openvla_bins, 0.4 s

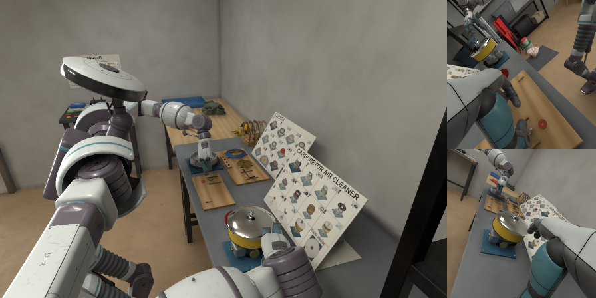R 121 318 709, 4 77 64, 13 -64 76, 119, tips 21 -39 134, 30 155 135, 6 155 137. L -86 118 1384, 11 89 43, -18 -41 89, 15, tips 24 -33 133, 26 -82 135, 9 -54 93. Base. Camera 774, -1 -90 -43

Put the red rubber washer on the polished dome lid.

128 128 128 128 128 128 255 128 128 128 128 128 128 128 128 128 126 138 139 128 128 128 32 128 128 128 128 128 128 128 128 128 128 128 128
